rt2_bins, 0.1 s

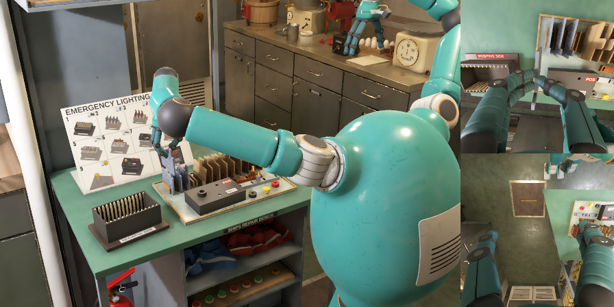R 328 -270 457, 0 0 -100, 0 100 0, 126, tips 0 -75 146, 12 74 147, -12 74 147. L 508 377 190, 5 4 -100, -1 -100 -4, 0, tips 0 7 144, 12 -9 146, -12 -9 146. Base. Camera -717 938 843, 75 -49 -45, -55 -83 -1

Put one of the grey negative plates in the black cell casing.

0 128 128 128 128 128 128 0 128 128 128 128 128 128 128 128 128 118 145 128 127 126 130 255 128 128 128 128 128 128 128 128 128 128 128 128
